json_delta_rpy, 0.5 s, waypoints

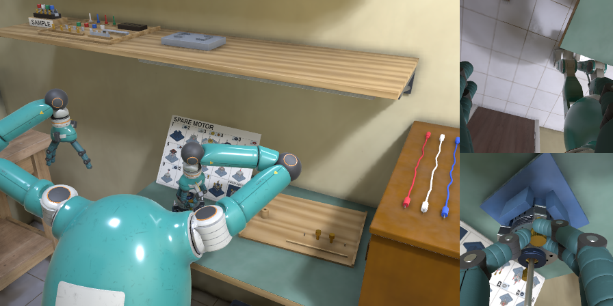R 341 -95 981, 26 14 -96, -65 76 -7, 5, tips 0 -13 144, 12 4 145, -12 13 147. L 320 341 1095, 0 0 -100, 0 -100 0, 126, tips 0 75 145, 12 -74 147, -12 -74 147. Camera -834 -500 1815, 86 20 -46, 22 -98 0

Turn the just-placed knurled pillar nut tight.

{"right": {"position": {"x": 3.9, "y": 1.5, "z": 0.2}, "rotation": {"roll": -6.7, "pitch": -2.8, "yaw": 23.1}, "grip": 0.08, "thumb": {"thumb_x": 0.0, "thumb_y": -3.2, "thumb_z": 0.2}, "index": {"index_x": 0.0, "index_y": 3.5, "index_z": 0.1}, "middle": {"middle_x": 0.0, "middle_y": 2.8, "middle_z": 0.4}}, "left": {"position": {"x": 0.1, "y": 0.1, "z": 0.0}}}
